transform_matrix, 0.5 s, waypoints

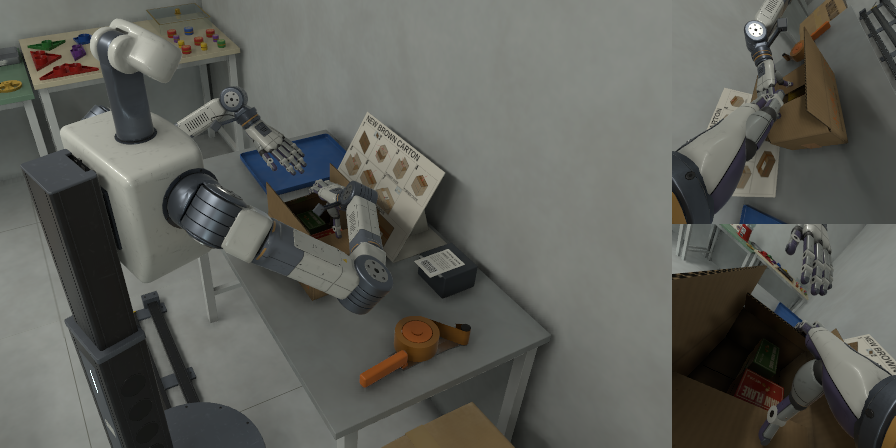R 542 -8 140, 9 30 -95, 25 92 31, 96, tips 15 -34 108, 21 130 107, 4 131 108, -13 130 104, -31 125 83. L 508 179 226, 13 -6 -99, -16 98 -8, 29, tips 56 -104 74, 27 -143 97, 5 -153 102, -18 -145 97, -40 -123 85. Base. Camera -411 -1052 1154, 56 58 -59, 73 -69 0
right matrix: -0.964 0.250 0.085 0.542 0.264 0.916 0.303 -0.008 -0.002 0.314 -0.949 0.140; gripper: 0.096; thumb: 0.015 -0.034 0.108; index: 0.021 0.130 0.107; middle: 0.004 0.131 0.108; ring: -0.013 0.130 0.104; little: -0.031 0.125 0.083
left matrix: -0.978 -0.159 0.133 0.508 -0.168 0.984 -0.059 0.179 -0.122 -0.080 -0.989 0.226; gripper: 0.029; thumb: 0.056 -0.104 0.074; index: 0.027 -0.143 0.097; middle: 0.005 -0.153 0.102; ring: -0.018 -0.145 0.097; little: -0.040 -0.123 0.085
base: 0.000 0.000 0.000

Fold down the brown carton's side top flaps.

right matrix: -0.964 0.263 0.036 0.542 0.266 0.954 0.141 -0.013 0.003 0.145 -0.989 0.126; thumb: 0.015 -0.037 0.105; index: 0.021 0.129 0.107
left matrix: -0.907 -0.286 0.308 0.453 -0.379 0.873 -0.307 0.154 -0.182 -0.395 -0.901 0.213; gripper: 0.030; middle: 0.004 -0.154 0.102
